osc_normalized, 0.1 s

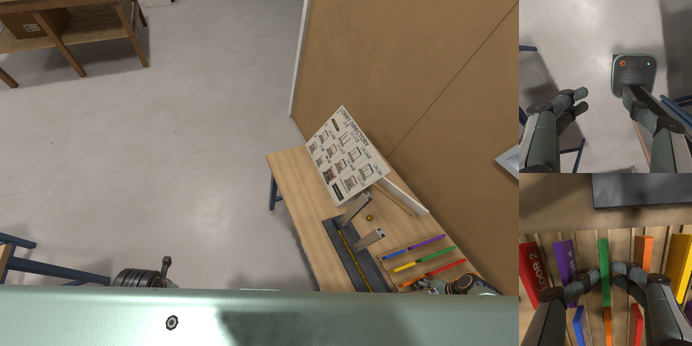R 177 -616 40, 0 1 -100, 95 32 0, 17, tips 0 -16 144, 12 17 145, -12 18 145. L 152 251 242, 0 3 -100, -4 -100 -3, 49, tips 0 34 146, 12 -32 146, -12 -32 146. Base. Camera 122 -1 942, 55 1 -83, 2 -100 0

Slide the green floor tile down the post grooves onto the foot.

[0.000, 0.002, -0.001, 0.000, 0.000, 0.000, 0.73, 0.000, -0.020, 0.008, 0.000, 0.013, 0.009, 0.000, 0.015, 0.006, 0.000, 0.000, 0.000, 0.000, 0.000, 0.000, 0.21, 0.000, 0.000, 0.000, 0.000, 0.000, 0.000, 0.000, 0.000, 0.000, 0.000, 0.000, 0.000]
